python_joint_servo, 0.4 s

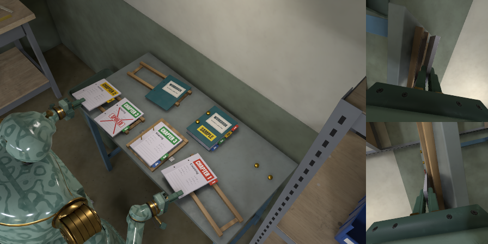R joints -5 38 -35 118 -42 -65 17, 450 -273 51, 97 -21 -15, -15 2 -99, 8. L joints -28 50 5 106 -86 -17 54, 441 461 60, 99 1 -15, 15 1 99, 8. Torso joints 350. Base. Camera 62 -676 1353, 42 42 -81, 71 -70 1
right.servo_j([-0.079, 0.659, -0.615, 2.057, -0.741, -1.135, 0.291])
right.gripper.move(0.008)
left.servo_j([-0.493, 0.871, 0.092, 1.853, -1.507, -0.296, 0.940])
left.gripper.move(0.008)
torso.move(0.350)
base.move(0.000, 0.000, 0.000)

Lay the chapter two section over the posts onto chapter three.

right.servo_j([-0.078, 0.660, -0.617, 2.055, -0.734, -1.134, 0.285])
right.gripper.move(0.000)
left.servo_j([-0.422, 0.857, -0.059, 2.056, -0.995, -0.482, 0.436])
left.gripper.move(0.000)
torso.move(0.351)
